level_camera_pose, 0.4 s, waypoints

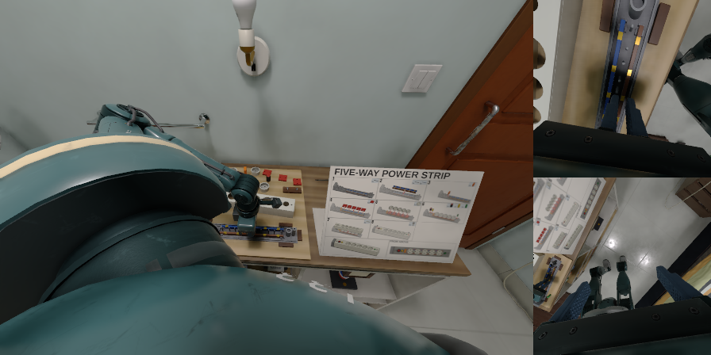R 381 164 4, 0 100 0, 68 0 -73, 110. L -53 548 302, 0 100 0, -6 0 -100, 14. Base. Head 47 45. Camera 601, 0 70 71, 100 0 0
R595541251500600500568500427110 L487637326500600500494500400014 B500500500 E500500

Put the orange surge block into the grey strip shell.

L484629345500600500497500400044
